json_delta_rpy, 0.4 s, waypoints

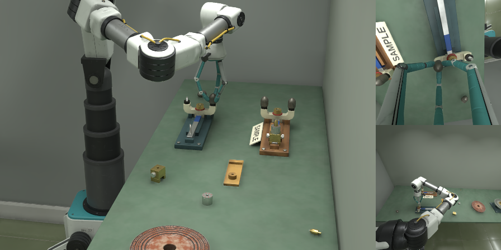R 438 -158 94, 0 1 -100, -63 77 1, 19, tips 0 -17 198, 14 7 199, -12 9 198. Base. Camera 481 -2004 795, -6 91 -40, 100 7 -1

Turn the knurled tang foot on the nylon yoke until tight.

{"arm": {"position": {"x": -0.1, "y": -0.1, "z": 0.8}, "rotation": {"roll": 0.1, "pitch": 0.1, "yaw": -7.7}, "grip": 0.08, "thumb": {"thumb_x": 1.0, "thumb_y": 19.5, "thumb_z": -7.0}, "index": {"index_x": -32.5, "index_y": -6.0, "index_z": -13.0}, "middle": {"middle_x": 16.8, "middle_y": -27.4, "middle_z": -12.1}}, "base": {"forward": 0.0, "left": 0.1, "turn_left": 0.0}}
